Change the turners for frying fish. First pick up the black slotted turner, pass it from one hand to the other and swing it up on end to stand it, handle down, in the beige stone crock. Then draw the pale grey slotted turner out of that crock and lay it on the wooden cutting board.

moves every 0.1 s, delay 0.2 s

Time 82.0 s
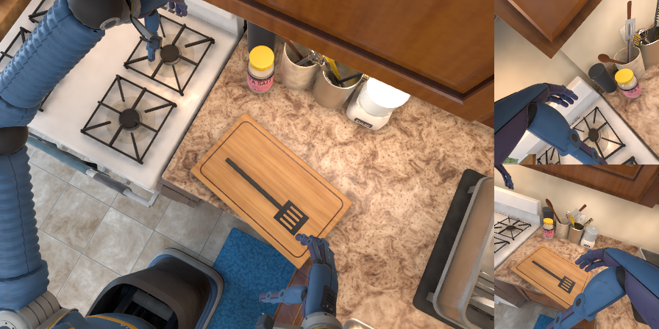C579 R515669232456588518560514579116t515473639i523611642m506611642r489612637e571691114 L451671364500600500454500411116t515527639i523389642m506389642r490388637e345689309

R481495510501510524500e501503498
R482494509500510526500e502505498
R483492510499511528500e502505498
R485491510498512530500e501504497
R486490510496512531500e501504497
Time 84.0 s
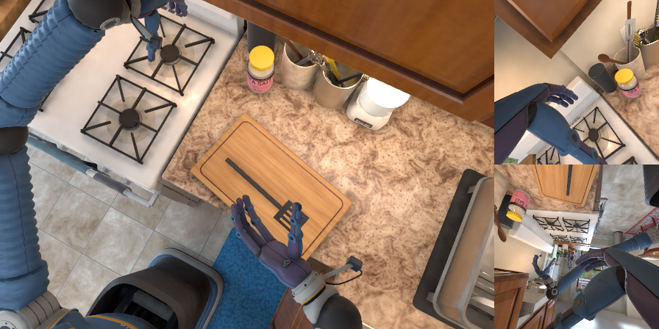C579 R509653263476459588429569512116t515473639i523611642m506611642r489612637e572700105 L451671364500600500454500411116t515527639i523389642m506389642r490388637e345689309

R506536516485510533500
R504538514486509533500
R503534512489509534500
R503523509493510535500e499494507
R504503505499511533500e498492507
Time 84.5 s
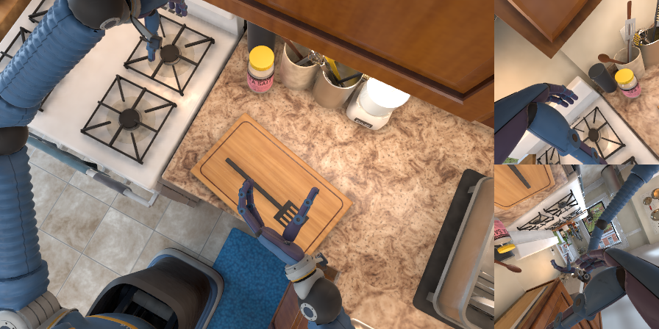C579 R517674273515485598402510517116t515473639i523611642m506611642r489612637e571697105 L451671364500600500454500411116t515527639i523389642m506389642r490388637e345689309

R505477500506512530500
R510458496511514525500
R515444491513517521500e497489508
R519439486512519518500e498491509
R522443483510520516500e498490509
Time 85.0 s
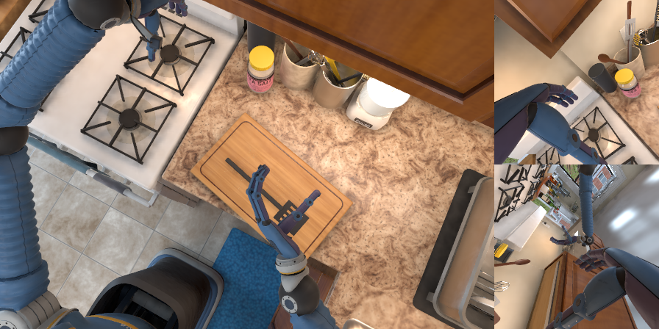C579 R523668274541494591417456535116t515473639i523611642m506611642r490612637e569691106 L451671364500600500454500411116t515527639i523389642m506389642r490388637e345689309

R525452481506520515500e497490509
R526463482502519515500e497491509
R525476485498518516500e498492511
R525487489494516516500e498492512
R525495492491513517500e499493512
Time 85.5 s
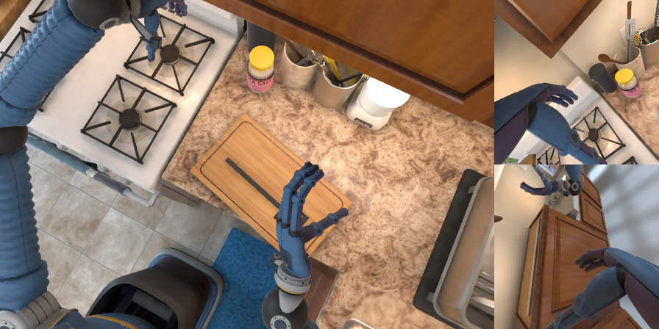C579 R536645266569500573447432550116t515473639i523611642m506611642r490612637e568687108 L451671364500600500454500411116t515527639i523389642m506389642r490388637e345689309

R524503495490511517500e500495512
R522509498488509517500e500495513
R519513500487507518500e500496514
R516514501487505518500e500496513
R512516500487504518500e500497513
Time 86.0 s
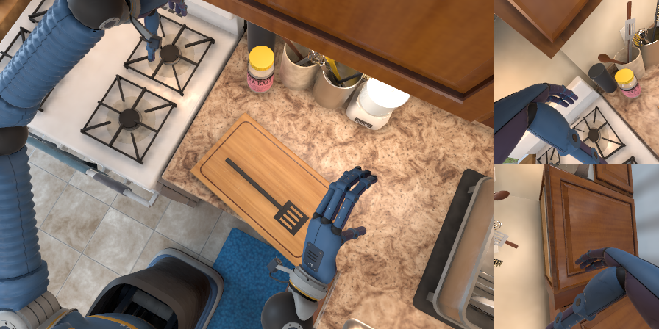C579 R550647261578533553482431570116t515473639i523611642m506611642r490612637e567684113 L451671364500600500454500411116t515527639i523389642m506389642r490388637e345689309

R508516498488503517500e500498513
R505517498488502517500e501499513
R503517497488502518500e501499513
R501519495488503519500e501499512
R500522493488504519500e501501512
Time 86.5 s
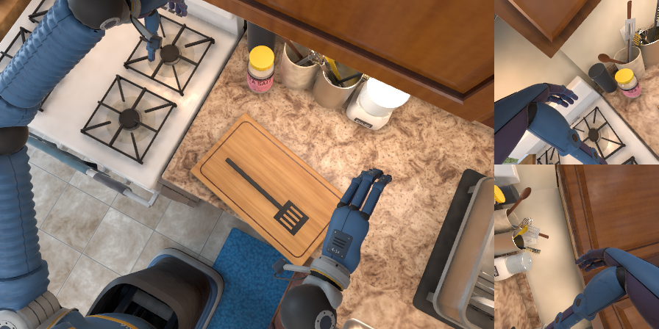C579 R555660260562570535510449585116t515473639i523611642m506611642r490612637e568683119 L451671364500600500454500411116t515527639i523389642m506389642r490388637e345689309

R498522491488506520500e501501512
R497524490488508521500
R496524488489509521500
R496524487489511520500
R496522486489512518500
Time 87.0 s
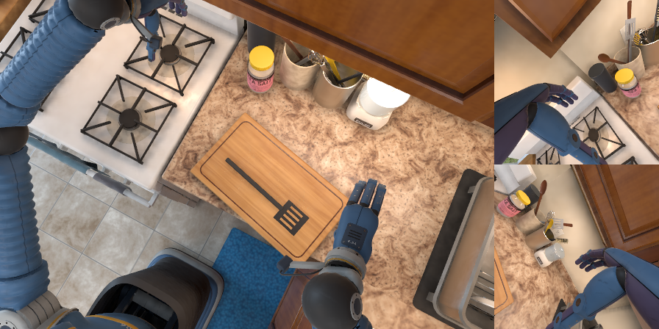C579 R554674255533594512534476591116t515473639i523611642m506611642r490612637e568684123 L451671364500600500454500411116t515527639i523389642m506389642r490388637e345689309

R496520487489512516500
R496517487490512513500e503505511
R496514488491511511500
R497512489492510509500
R497509490493509508500
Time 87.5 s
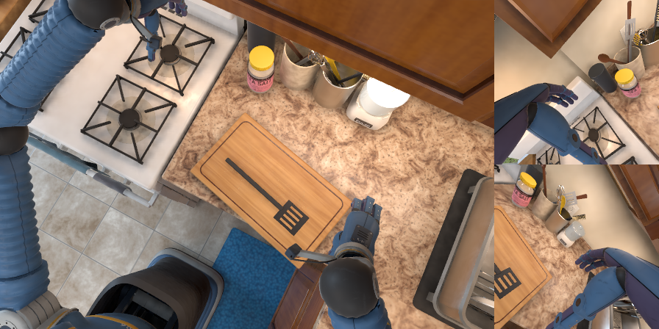C579 R551685248506600492554503584116t515473639i523611642m506611642r490612637e569685126 L451671364500600500454500411116t515527639i523389642m506389642r490388637e345689309

R497507492494508507500
R497506493495506505500
R498504494496505503500
R498502495497504503500
R499500497
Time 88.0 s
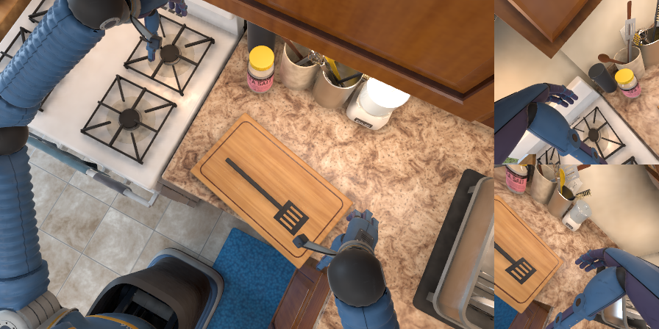C579 R548691243489597480565522573116t515473639i523611642m506611642r490612637e570687127 L451671364500600500454500411116t515527639i523389642m506389642r490388637e345689309

hold
R499499499499500500500
hold
hold
hold
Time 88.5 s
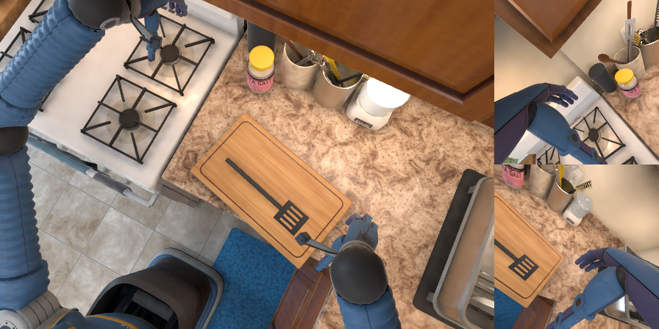C579 R548692242486597478566525570116t515473639i523611642m506611642r490612637e570687128 L451671364500600500454500411116t515527639i523389642m506389642r490388637e345689309

hold
R499497499
R498496498
hold
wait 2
Rt500503501i500497500m500497500r500497500 L502502494t500497501i500503500m500503500r500503500
